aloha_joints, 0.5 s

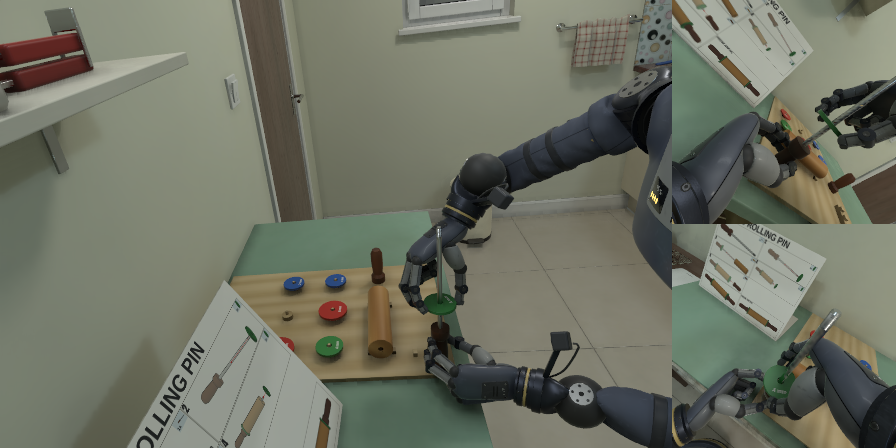R joints 50 29 -60 125 39 -83 65, 441 13 151, -9 29 -95, 95 31 0, 48, tips 15 11 124, 24 74 125, 6 75 126, -10 42 59, -22 40 54. L joints -25 1 -20 112 -70 -1 150, 436 18 61, 56 -82 -5, -83 -56 -2, 18, tips 16 -29 124, 24 -62 125, 6 -62 125, -10 -43 56, -22 -42 50. Torso joints 730. Base. Camera 447 639 629, 21 -87 -45, -98 -17 -11
[-0.431, 0.021, -0.356, 1.960, -1.225, -0.013, 2.616, 0.19, 0.016, -0.029, 0.124, 0.024, -0.062, 0.125, 0.006, -0.062, 0.125, -0.010, -0.043, 0.056, -0.022, -0.042, 0.050, 0.877, 0.501, -1.043, 2.190, 0.682, -1.451, 1.140, 0.50, 0.015, 0.011, 0.124, 0.024, 0.074, 0.125, 0.006, 0.075, 0.126, -0.010, 0.042, 0.059, -0.022, 0.040, 0.054, 0.730, 0.000, 0.000, 0.000]

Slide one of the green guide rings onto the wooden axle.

[-0.427, 0.035, -0.367, 1.962, -1.220, -0.031, 2.619, 0.04, 0.016, -0.046, 0.119, 0.022, -0.054, 0.123, 0.005, -0.053, 0.122, -0.011, -0.043, 0.055, -0.022, -0.042, 0.050, 0.806, 0.528, -1.107, 2.150, 0.591, -1.341, 1.133, 0.35, 0.015, 0.013, 0.124, 0.024, 0.073, 0.125, 0.006, 0.074, 0.126, -0.010, 0.041, 0.059, -0.021, 0.040, 0.053, 0.728, 0.000, 0.000, -0.001]
